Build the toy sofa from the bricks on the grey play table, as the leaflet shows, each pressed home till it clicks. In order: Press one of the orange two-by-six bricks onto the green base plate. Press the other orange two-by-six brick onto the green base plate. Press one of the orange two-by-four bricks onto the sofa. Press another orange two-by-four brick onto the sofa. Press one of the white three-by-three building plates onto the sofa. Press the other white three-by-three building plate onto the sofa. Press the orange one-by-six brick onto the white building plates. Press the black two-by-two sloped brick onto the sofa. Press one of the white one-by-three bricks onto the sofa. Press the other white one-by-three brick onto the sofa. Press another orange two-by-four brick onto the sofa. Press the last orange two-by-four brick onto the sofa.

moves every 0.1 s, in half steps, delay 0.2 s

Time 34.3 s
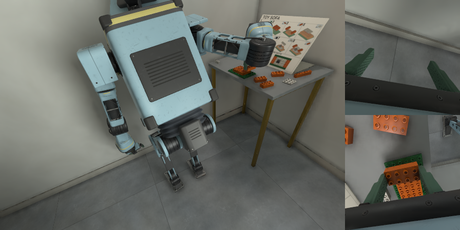C539 R603620485500600500409500459062e579567411 L376756457499584554591479536110e397638408

R500500500
R500502500
R502512496503500499500
R503522497
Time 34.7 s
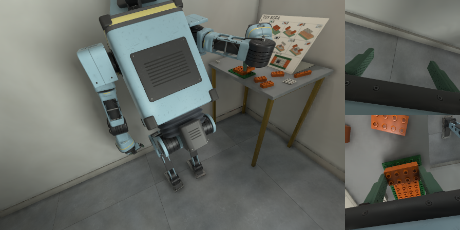C539 R603620485500600500409500459062e579567410 L376756457499584554591479536110e397638408

R503528499
R501526503
R498522504
R498516504
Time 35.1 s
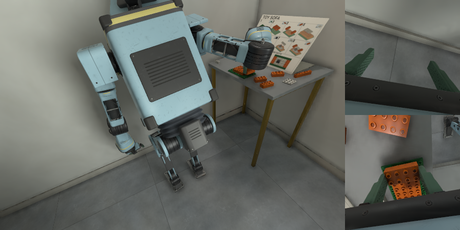C539 R603626484501600502409501459062e578570410 L376756457499584554591479536110e397638408

hold
hold
R500508500
R500514500
R500520500
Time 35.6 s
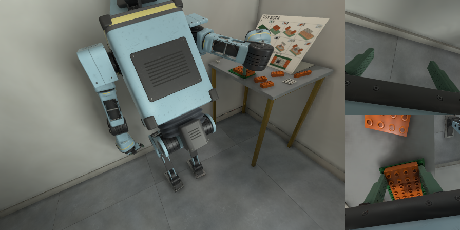C539 R603628485501600502409501459062e578571410 L376756457499584554591479536110e397638408

R500526500
hold
hold
R500512500
